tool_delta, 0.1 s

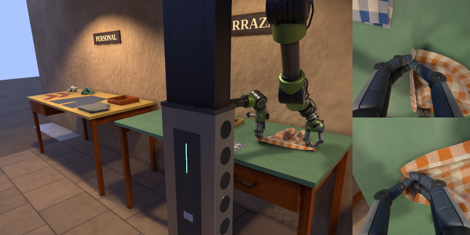R 701 538 1289, 0 100 0, -74 0 67, 0, tips 0 -7 145, 12 5 147, -12 5 147. L 456 503 1392, 0 100 0, 61 0 79, 0, tips 0 4 146, 12 -7 147, -12 -7 147. Base. Camera 1355, -1 26 96, 100 4 0

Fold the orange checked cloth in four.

R498498492500500501500t500520489i500483492m500483492 L499506493t500479488i500515493m500515493 B500500500
